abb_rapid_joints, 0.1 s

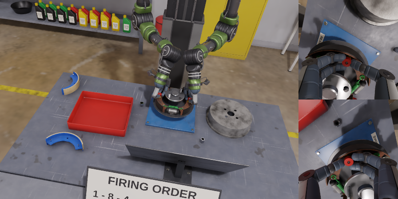R joints -33 -8 103 -32 -76 -120, 413 -68 952, -5 2 -100, -91 42 5, 11, tips 0 -16 127, 12 16 130, -12 9 129. L joints -30 -9 104 -30 -73 -124, 417 83 951, -5 -2 -100, 92 39 -6, 6, tips 0 11 128, 12 -14 130, -12 -10 130. Torso joints 821. Base. Camera 1407 -44 1821, -74 -6 -67, -14 99 7
T_ROB_R: MoveAbsJ [-32.7,-7.9,103.1,-31.6,-75.5,-120.0], vmax, fine, tool0;
T_ROB_R: g_MoveTo 10.8;
T_ROB_R: Set_thumb [0.0,-15.7,127.2];
T_ROB_R: Set_index [11.5,16.0,129.7];
T_ROB_R: Set_middle [-11.5,8.5,129.5];
T_ROB_L: MoveAbsJ [-29.7,-9.0,104.0,-29.9,-72.9,-123.9], vmax, fine, tool0;
T_ROB_L: g_MoveTo 6.0;
T_ROB_L: Set_thumb [0.0,11.3,127.7];
T_ROB_L: Set_index [11.5,-13.7,129.8];
T_ROB_L: Set_middle [-11.5,-9.9,129.9];
Set_torso [820.5];
Set_base [0.0,0.0,0.0];

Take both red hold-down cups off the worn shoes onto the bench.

T_ROB_R: MoveAbsJ [-32.9,-7.5,102.8,-32.8,-77.8,-116.5], vmax, fine, tool0;
T_ROB_R: g_MoveTo 11.8;
T_ROB_R: Set_thumb [0.0,-18.3,129.4];
T_ROB_R: Set_index [11.5,12.5,130.7];
T_ROB_R: Set_middle [-11.5,8.3,130.0];
T_ROB_L: MoveAbsJ [-29.8,-9.1,104.1,-30.0,-72.9,-123.7], vmax, fine, tool0;
T_ROB_L: g_MoveTo 0.0;
T_ROB_L: Set_thumb [0.0,1.4,121.2];
T_ROB_L: Set_index [11.5,-5.5,125.9];
T_ROB_L: Set_middle [-11.5,-2.4,125.6];
Set_base [-0.1,0.2,0.0];
